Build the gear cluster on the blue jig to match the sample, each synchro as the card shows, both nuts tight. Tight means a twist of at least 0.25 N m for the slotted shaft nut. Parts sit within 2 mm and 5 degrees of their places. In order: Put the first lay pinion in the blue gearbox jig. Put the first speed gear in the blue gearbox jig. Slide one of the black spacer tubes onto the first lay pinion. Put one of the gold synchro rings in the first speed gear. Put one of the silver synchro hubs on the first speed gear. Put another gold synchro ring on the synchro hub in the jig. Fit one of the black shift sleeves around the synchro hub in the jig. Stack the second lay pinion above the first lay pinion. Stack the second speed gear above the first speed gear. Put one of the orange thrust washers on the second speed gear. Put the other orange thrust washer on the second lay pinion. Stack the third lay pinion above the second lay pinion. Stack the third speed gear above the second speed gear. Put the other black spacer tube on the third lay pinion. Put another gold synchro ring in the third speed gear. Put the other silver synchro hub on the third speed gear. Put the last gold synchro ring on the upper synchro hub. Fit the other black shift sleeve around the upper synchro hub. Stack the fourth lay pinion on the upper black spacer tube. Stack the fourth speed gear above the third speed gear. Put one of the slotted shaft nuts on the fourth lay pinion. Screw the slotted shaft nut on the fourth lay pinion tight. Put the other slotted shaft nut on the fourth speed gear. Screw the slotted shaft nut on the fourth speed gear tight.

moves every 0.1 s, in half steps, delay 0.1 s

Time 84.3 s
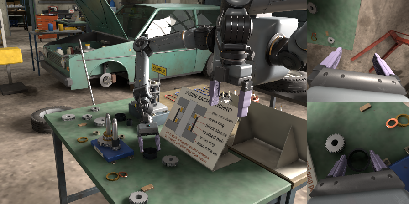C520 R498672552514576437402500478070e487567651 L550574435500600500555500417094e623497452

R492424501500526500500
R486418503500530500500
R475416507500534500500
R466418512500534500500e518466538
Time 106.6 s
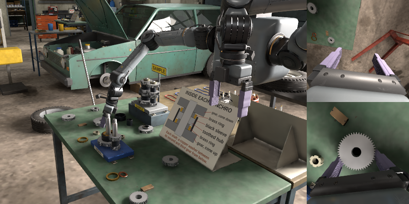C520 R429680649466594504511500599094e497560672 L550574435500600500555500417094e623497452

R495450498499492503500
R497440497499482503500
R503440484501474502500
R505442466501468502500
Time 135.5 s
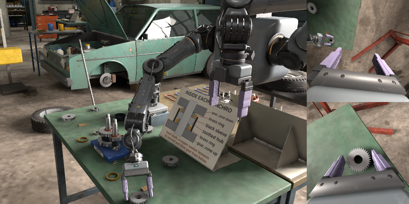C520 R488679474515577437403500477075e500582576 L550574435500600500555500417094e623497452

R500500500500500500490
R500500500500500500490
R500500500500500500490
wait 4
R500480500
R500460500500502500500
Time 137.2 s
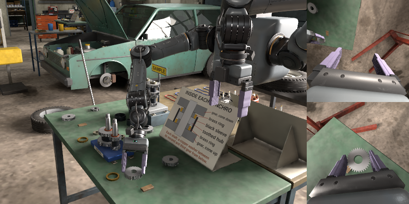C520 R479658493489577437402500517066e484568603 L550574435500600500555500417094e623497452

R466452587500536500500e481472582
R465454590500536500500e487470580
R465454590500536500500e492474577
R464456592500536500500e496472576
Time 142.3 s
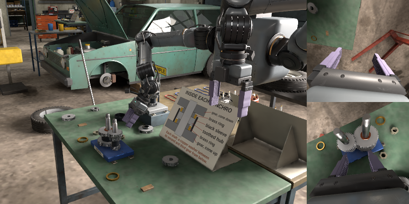C520 R469650580446582482470501595053e489560659 L550574435500600500555500417094e623497452

R539528594503514486500
R538530597503512486500
R537530595504512488500
R536532593502512489500
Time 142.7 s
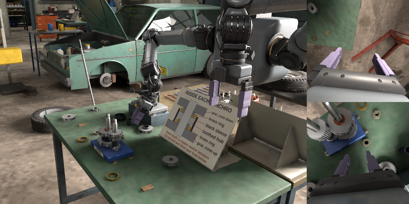C520 R477656601453588490479500598049e499558675 L550574435500600500555500417094e623497452

R536534591501512487500
R535536589501512487500
R532536580502512489500
R525534563500512489500
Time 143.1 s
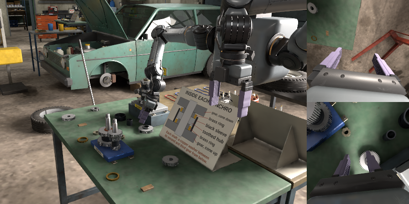C520 R485663621460592495489500599049e512555688 L550574435500600500555500417094e623497452

R515532541501510491500
R508526521500506494500
R503518508
R503510501
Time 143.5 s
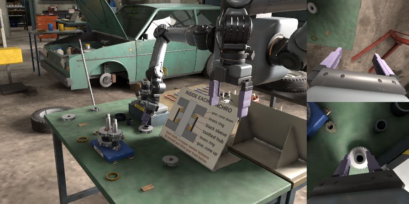C520 R488670629466594498495501600049e515554690 L550574435500600500555500417094e623497452

hold
hold
hold
R499512503502500499500
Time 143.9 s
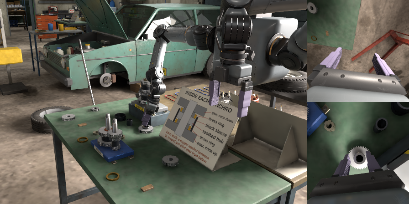C520 R488671628466594497495501600049e515554690 L550574435500600500555500417094e623497452

R499526503
R500528500
R500522500
R501512502
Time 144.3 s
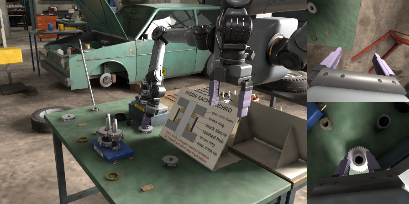C520 R488675629466594498495500600049e512556688 L550574435500600500555500417094e623497452

hold
hold
R500500500500500500460
R500500500500500500460
R500500500500500500460
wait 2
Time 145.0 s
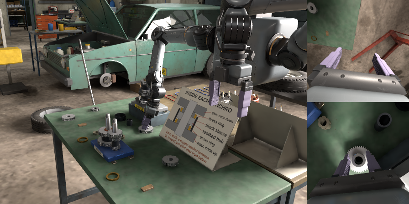C520 R488676629466594498495500600049e512557688 L550574435500600500555500417094e623497452

R499500498500500500490
R499500498500500500490
R499500498500500500490
hold
hold
R500500500
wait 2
R495480498
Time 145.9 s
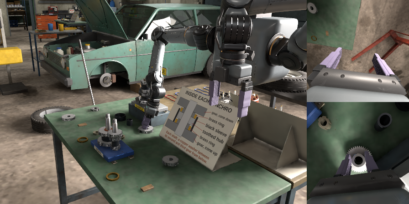C520 R488676629466594498495500600042e512557687 L550574435500600500555500417094e623497452

R488458492
R470438477500492500500
R455426465500480500500
R449418453501470502500
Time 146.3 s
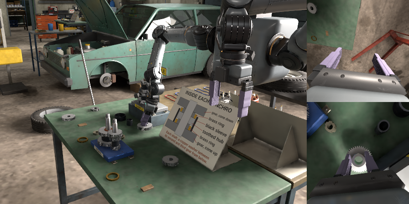C520 R485669627467594498492500600042e513555689 L551574435500600500555500417094e623497452

R449418448501466502500
R451418443500462500500
R453418441500462500500
R452420439498462501500
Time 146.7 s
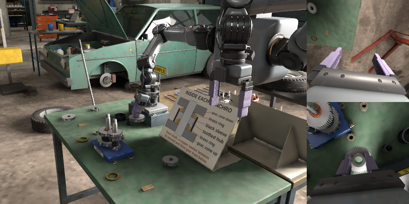C520 R475652615468594490467499595042e512552688 L550574435500600500555500417094e623497452

R449424438498462501500
R447430436501462502500e457492465
R442438430501462502500e451486454
R436448425499462503500e450486446
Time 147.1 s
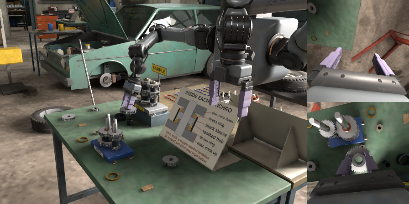C520 R464636602473594481442500581042e506551683 L550574435500600500555500417094e623497452

R436462425500462500500e448490440
R440472428500464500500e452492439
R444482433498464501500e459492441
R455490448499470503500
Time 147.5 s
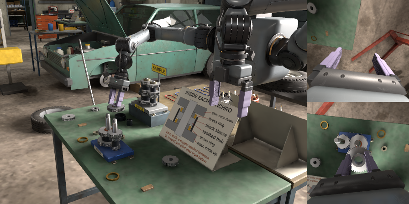C520 R451628586479594474421500561042e494549670 L550574435500600500555500417094e623497452

R470496466501478502500
R486502484500486500500
R494504496
hold
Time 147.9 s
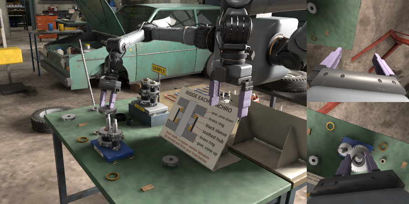C520 R444628577484594470411499546042e489548661 L550574435500600500555500417094e623497452

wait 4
R498496501
hold
hold
hold
R498506501
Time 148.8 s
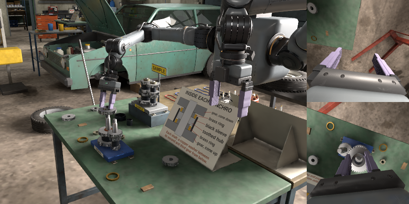C520 R444628577484594470411500545042e489549661 L550574435500600500555500417094e623497452

R498516501
R499520503499500498500
R498518501
R500524500
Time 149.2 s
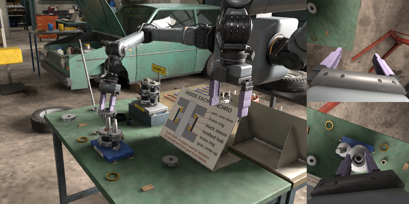C520 R443633577485594469411500546042e489550661 L550574435500600500555500417094e623497452

R500532500
R500542500
R498550501
R499548503
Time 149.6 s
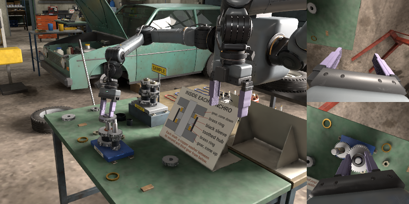C520 R444640577485594469411501545042e489553660 L550574435500600500555500417094e623497452

R499542503
R498530501
R498518501
R498504501
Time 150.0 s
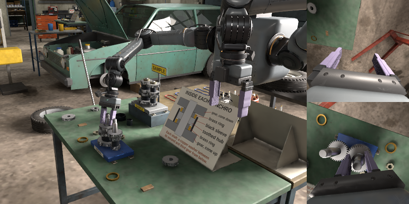C520 R444650577485594469411501545042e488556658 L550574435500600500555500417094e623497452

R499498503
hold
hold
R498500501500500500510
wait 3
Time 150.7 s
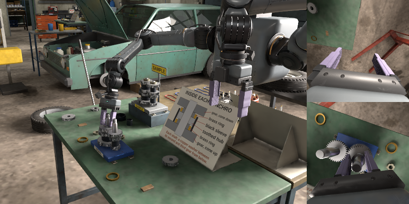C520 R444651577485594469411500545042e488557658 L550574435500600500555500417094e623497452

hold
hold
R505494507
R511482519
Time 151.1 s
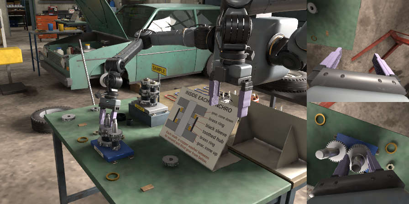C520 R444651577485594469411500545052e488557658 L550574435500600500555500417094e623497452

R517474534
R521472546
R526482559
R527498573
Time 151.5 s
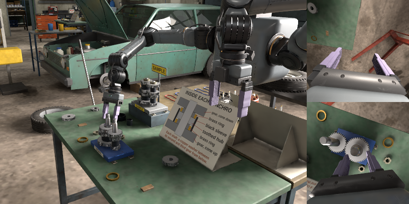C520 R447645585484594469411500545052e492555665 L550574435500600500555500417094e623497452

R529514585
R529522590
R528526592
R528530592
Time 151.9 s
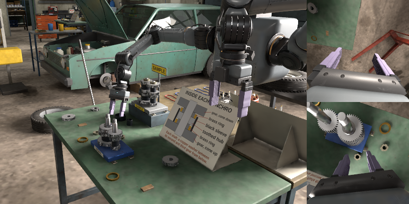C520 R453649604485594469411500545052e502553679 L550574435500600500555500417094e623497452

R525532591
R525532591
R525534591
R526538588
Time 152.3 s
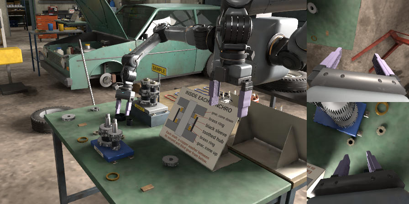C520 R459656624485594469411500545052e514552690 L550574435500600500555500417094e623497452

R524540583e539498524 Le498500501
R521538573
R514536557
R510534539
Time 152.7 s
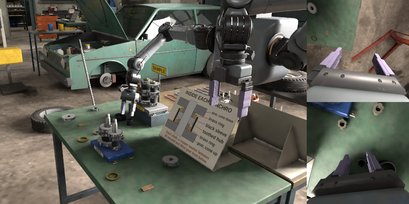C520 R464664642485594469411501545052e522551695 L550574435500600500555500417094e623497452

R506526521
R503516508
R501508502
hold
